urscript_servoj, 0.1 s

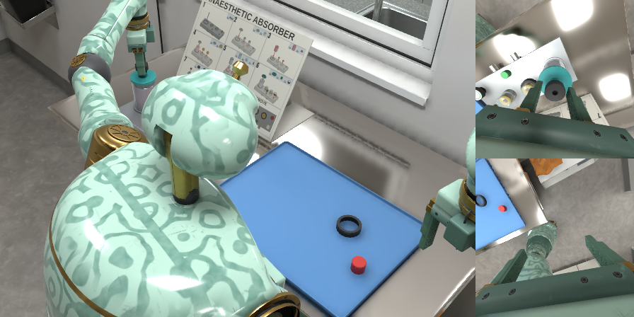R joints 141 61 -95 118 -109 141 -170, 331 -279 361, 0 0 -100, -5 -100 0, 110. L joints 73 79 -43 47 118 -131 161, 351 733 178, 0 0 -100, 51 86 0, 46. Torso joints 356. Base. Camera -208 -497 993, 44 61 -66, 81 -58 0
servoj([2.4623, 1.0727, -1.6661, 2.0565, -1.8953, 2.4590, -2.9724]) # right
rq_move(0) # right
servoj([1.2672, 1.3771, -0.7428, 0.8208, 2.0558, -2.2949, 2.8143]) # left
rq_move(149) # left
set_torso([0.356])
set_base([0.000, 0.000, 0.0000])

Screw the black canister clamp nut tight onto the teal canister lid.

servoj([1.2790, 1.3709, -0.7463, 0.8083, 2.0515, -2.2990, 2.8950]) # left
set_base([0.000, 0.000, 0.0001])
